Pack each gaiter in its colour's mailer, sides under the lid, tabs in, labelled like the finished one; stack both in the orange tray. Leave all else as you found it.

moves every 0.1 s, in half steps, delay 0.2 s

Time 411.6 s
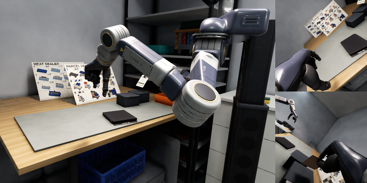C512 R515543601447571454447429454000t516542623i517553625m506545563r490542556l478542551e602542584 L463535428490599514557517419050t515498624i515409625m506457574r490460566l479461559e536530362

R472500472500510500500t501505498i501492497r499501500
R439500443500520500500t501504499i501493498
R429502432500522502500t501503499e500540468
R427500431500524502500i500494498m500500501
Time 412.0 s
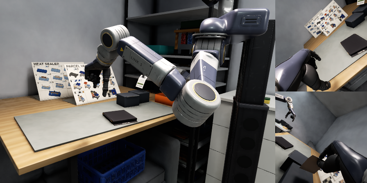C512 R508543596444571458443429458000t516542623i517553625m506545563r490543556l478542551e602547581 L463535429490599514557517419050t515498624i515409625m506457574r490460566l479461559e536530362

R428500434500524500500r500500501l501499501
R434500438500522500500t501503499i500495498
R461502462500514502500i501496498m500500501r500499501
R488502486m500500502l500500501
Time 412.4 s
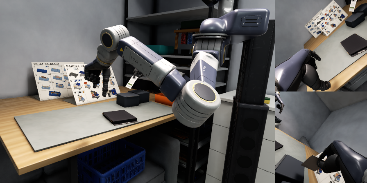C512 R492542582437571468437430468000t516541623i517552625m506545563r490543557l478541552e600554574 L463535428490599514557517419050t515498624i515409625m506457574r490460566l479461559e536530362

Rr500499501
hold
hold
Ri500496499l501500501
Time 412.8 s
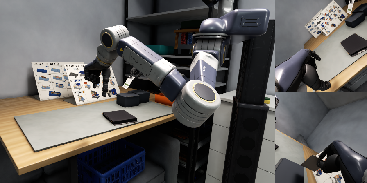C512 R490542580436570469437429469000t516541623i517553625m506545565r490542558l478541552e600555573 L463535428490599514557517419050t515498624i515409625m506457574r490460566l479461559e536530362

B498502496
B492509483
B484519465
B477529450
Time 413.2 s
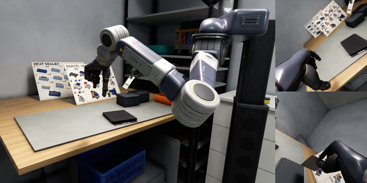C512 R492543581436570470436429471000t516541623i516553625m506545565r490542558l479541553e603555571 L462535430491599514555517418050t515498624i515409625m506457574r490460566l479461559e534530362

B472534441
B470536437
B472534439
B476530447
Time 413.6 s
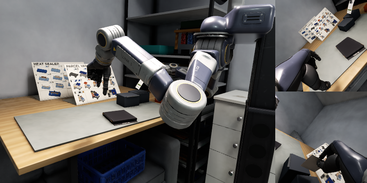C512 R520542579431570482432429482000t516541623i517553625m506545565r490542558l479541553e627555551 L465535436493598516540517410050t515498624i515409625m506457574r490460566l479461559e523530357

B482522461
B490512478
hold
hold
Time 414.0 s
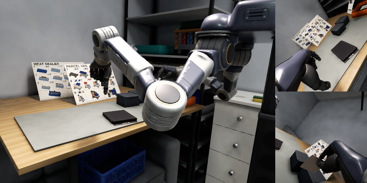C512 R539542576430570491430429490000t516541623i517553625m506545565r490542558l479541553e641555535 L465535440495598517528517406050t515498624i515409625m506457574r490460566l479461559e514530356

hold
hold
hold
hold
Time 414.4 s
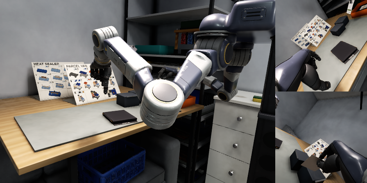C512 R538543578430570490430429491000t516541623i517553625m506545565r490542558l479541553e641555536 L465535442495599516529517406050t515498624i515409625m506457574r490460566l479461559e514530356

hold
hold
hold
hold
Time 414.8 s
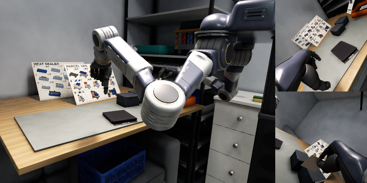C512 R538542577430570491430429491000t516541623i517553625m506545565r490542558l479541553e641555536 L465535441495599516529517406050t515498624i515409625m506457574r490460566l479461559e514530356

R477502462500514500500
R451502429498526500500
R443498415498528500500
R445498420500526500500e491524466
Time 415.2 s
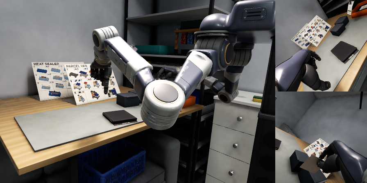C512 R533543570429571497429429498000t516541623i517553625m506545565r490542558l479541553e640559530 L465535441495599516529517406050t515498624i515409625m506457574r490460566l479461559e514530356

R454500435500528502500
R465502447498532502500
R463500444498532502500
R458498440500530502500e435534430
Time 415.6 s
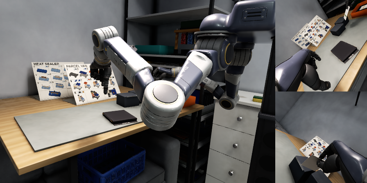C512 R522543555430571512431429514000t516541623i517553625m506545565r490542558l479541553e637566520 L465535441495599516529517406050t515498624i515409625m506457574r490460566l479461559e514530356

R456502439500530502500e435526430
R458506440498528500500t500502499m500499501e450514455
R460504442498528500500e458504486
R458504440500530500500
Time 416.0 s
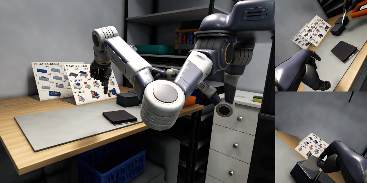C512 R512542542434570525436429529000t516541623i517552625m506545566r490542558l479541553e624572505 L465535441495599516529517406050t515498624i515409625m506457574r490460566l479461559e514530356

R452502437500530500500
R447500430500532502500
R444500424499536504500
R444498422497536504500
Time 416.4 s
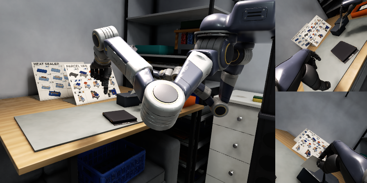C512 R502543528442571539444430544000t515540623i517552625m506544566r490542558l479541553e612570508 L465535441495599516529517406050t515498624i515409625m506457574r490460566l479461559e514530356

R447498428498536502500
R453504435498534502500
R458514440498530502500e401448468
R460530442498524500500
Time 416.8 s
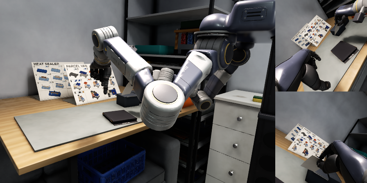C512 R490543513453570553460429558000t515540623i517552625m506544566r490542558l479541553e587561507 L465535441495599516529517406050t515498624i515409625m506457574r490460566l479461559e514530356

R460552442500520500500
R459568444500520500500
R461572448498520500500
R471562460498516500500
